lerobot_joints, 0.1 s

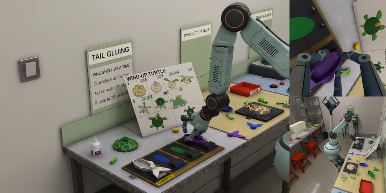R joints -10 35 135 31 -36 53, 454 11 38, 58 -19 -79, 15 -93 33, 41, tips 0 -33 146, 15 9 142, -30 18 147. Torso joints 285. Base. Camera -163 1538 823, 45 -82 -34, -88 -47 -3
{"j1.pos": -9.6, "j2.pos": 35.2, "j3.pos": 134.7, "j4.pos": 30.6, "j5.pos": -35.7, "j6.pos": 53.1, "grip.pos": 29, "thumb_x.pos": 0.0, "thumb_y.pos": -33.4, "thumb_z.pos": 146.0, "index_x.pos": 15.2, "index_y.pos": 8.6, "index_z.pos": 141.7, "middle_x.pos": -29.6, "middle_y.pos": 17.6, "middle_z.pos": 147.1, "t1.pos": 284.9, "forward.pos": 0.0, "left.pos": 0.0, "turn_left.pos": 0.0}

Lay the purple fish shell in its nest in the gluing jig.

{"j1.pos": -9.8, "j2.pos": 35.0, "j3.pos": 134.9, "j4.pos": 30.8, "j5.pos": -35.7, "j6.pos": 53.0, "grip.pos": 18, "thumb_x.pos": 0.0, "thumb_y.pos": -29.4, "thumb_z.pos": 145.0, "index_x.pos": 14.8, "index_y.pos": 8.9, "index_z.pos": 141.3, "middle_x.pos": -24.6, "middle_y.pos": 11.6, "middle_z.pos": 145.1, "t1.pos": 284.9, "forward.pos": 0.0, "left.pos": 0.0, "turn_left.pos": 0.0}
